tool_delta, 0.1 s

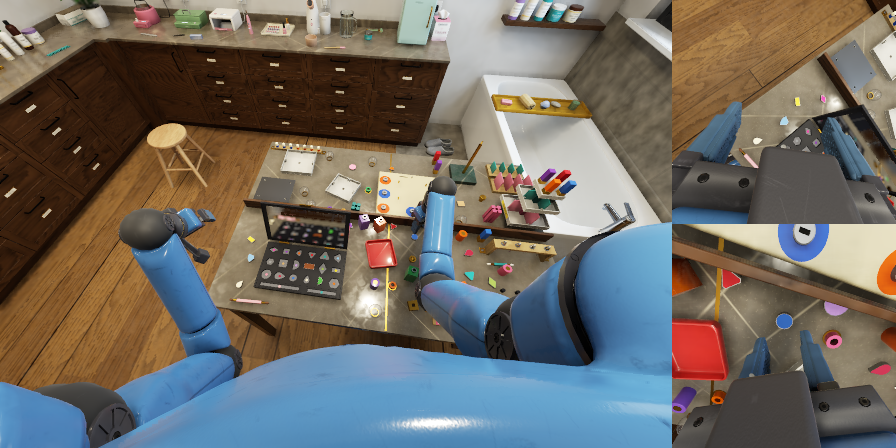R 316 783 479, 0 100 0, 94 0 33, 37. L -383 558 343, -21 83 52, 81 -15 56, 94. Base. Camera 864, 0 84 54, 100 0 0

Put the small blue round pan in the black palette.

R501501537500500499500 L500500500 B500500500
